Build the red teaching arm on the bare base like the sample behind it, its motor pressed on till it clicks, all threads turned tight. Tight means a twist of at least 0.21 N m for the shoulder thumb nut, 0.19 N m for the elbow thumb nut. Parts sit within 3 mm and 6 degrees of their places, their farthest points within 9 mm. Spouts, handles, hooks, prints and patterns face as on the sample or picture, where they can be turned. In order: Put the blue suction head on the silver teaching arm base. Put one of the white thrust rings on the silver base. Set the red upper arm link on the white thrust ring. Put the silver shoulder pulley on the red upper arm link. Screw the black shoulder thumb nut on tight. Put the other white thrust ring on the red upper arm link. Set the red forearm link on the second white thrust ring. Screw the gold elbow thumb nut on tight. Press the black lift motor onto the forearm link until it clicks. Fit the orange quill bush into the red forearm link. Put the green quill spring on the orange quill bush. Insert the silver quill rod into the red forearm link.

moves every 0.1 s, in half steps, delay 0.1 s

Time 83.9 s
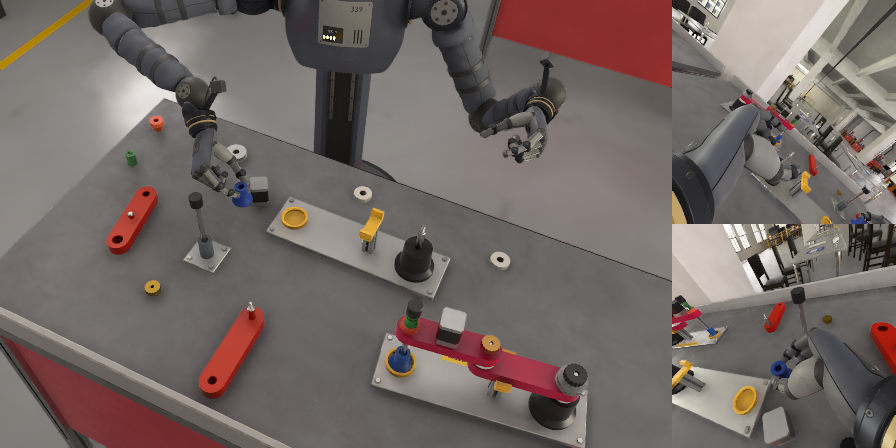C550 R469743479574559468460500408012t517528624i516563625m507545563r490543556l478542551e385709570 L591710484409512460462518591039t515491625i515416626m506456575r490460566l479461560e613771577

R595514495500476500500e534512432
R583522488500478500500e537512435
R557524489500482500500e526510456
R529524493500486500500e516510477
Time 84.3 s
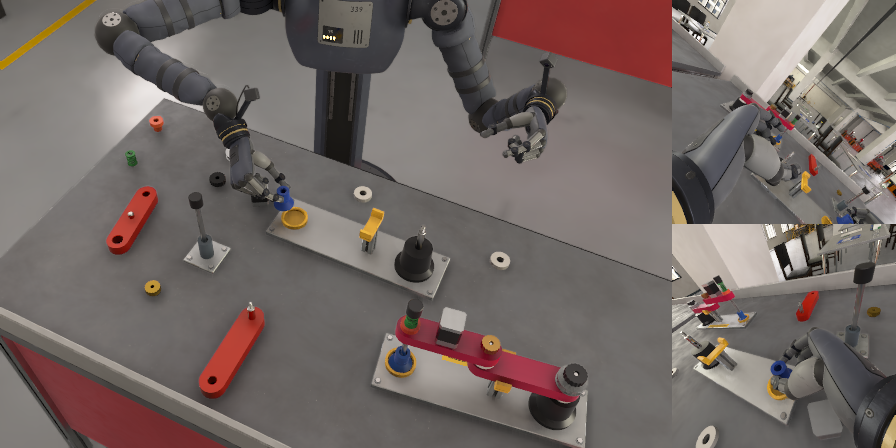C550 R487746478578559480475500403012t517528624i516563625m507545563r490543556l478542551e391711559 L591710484409512460462518591039t515491625i515416626m506456575r490460566l479461560e614771577

R511522498500490500500
R503520501500492500500
R500514500
hold
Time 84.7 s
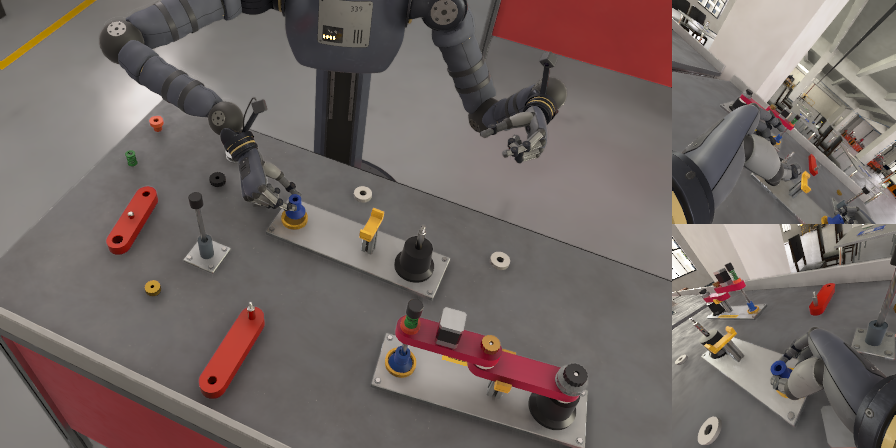C550 R491752478580559487484500401012t517528624i516563625m507545563r490543556l478542551e393713556 L591710484409512460462518591039t515491625i515416626m506456575r490460566l479461560e613771577

hold
R498504497498500501500
R497510495498500504500
R498514497
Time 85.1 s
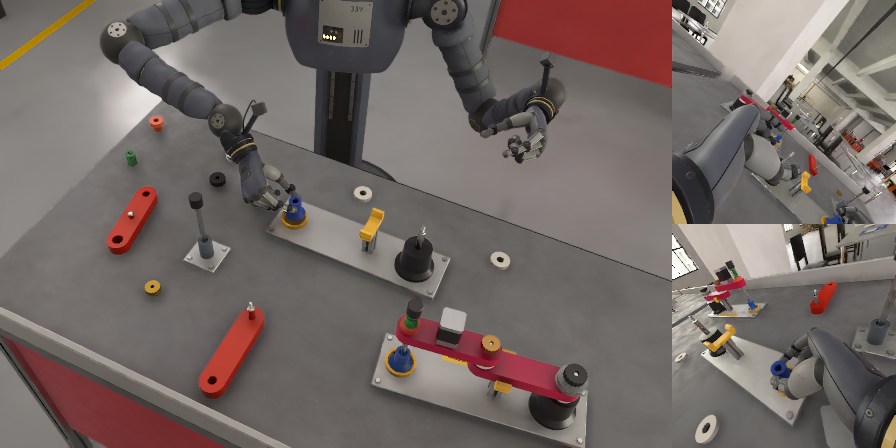C550 R491753477579559487484500401012t517528624i516563625m507545563r490543556l478542551e393713556 L591710484409512460462518591039t515491625i515416626m506456575r490460566l479461560e613771577

R500516500
R500514500
R500510500
hold
